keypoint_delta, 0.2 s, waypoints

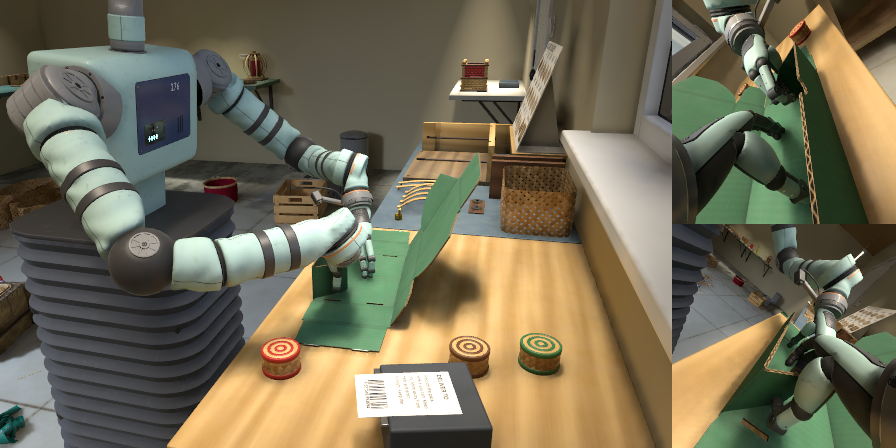R -8 456 923, -9 96 28, 23 -25 94, 31, tips 6 9 92, 14 64 92, 5 41 68. L 39 466 1002, 2 100 -3, -25 4 97, 81, tips 12 9 103, 18 -85 105, 5 -83 105. Base. Camera 1279, -1 35 94, 100 2 0

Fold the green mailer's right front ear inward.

R491505511497493522487500490t513513495i500500500m501494492 L501511498499497501497502510t504494501i500500500m497495501 B500500500
